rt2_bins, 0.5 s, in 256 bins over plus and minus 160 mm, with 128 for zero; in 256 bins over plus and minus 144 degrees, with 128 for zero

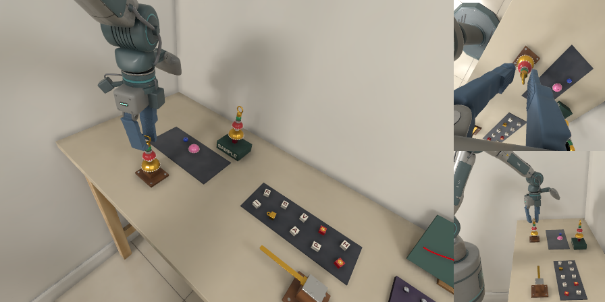R 502 172 127, 0 0 -100, 97 23 0, 27. Camera 192 -191 503, 67 32 -66, 51 -86 10

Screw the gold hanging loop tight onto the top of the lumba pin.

0 120 133 128 128 128 185 178
